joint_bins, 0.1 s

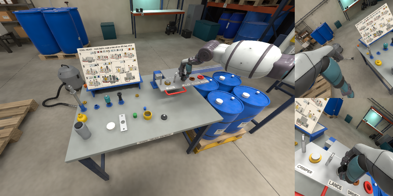R joints 110 66 -87 92 69 -52 31, 825 -448 204, 1 2 -100, 100 3 1, 24, tips 22 35 153, 34 80 154, 9 80 154. L joints 60 79 -3 109 76 -86 20, 635 544 434, 1 0 -100, -100 -1 -1, 119, tips 21 14 152, 30 -130 154, 6 -130 154. Torso joints 429. Base. Head -14 44. Camera 218 -20 646, 70 -18 -69, -24 -97 0

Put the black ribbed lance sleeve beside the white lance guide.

128 128 128 128 128 128 128 54 128 126 128 128 129 128 128 129 128 128 128 128 128 128 128 128 255 128 128 128 128 128 128 128 128 128 128 128 128 128 128 128
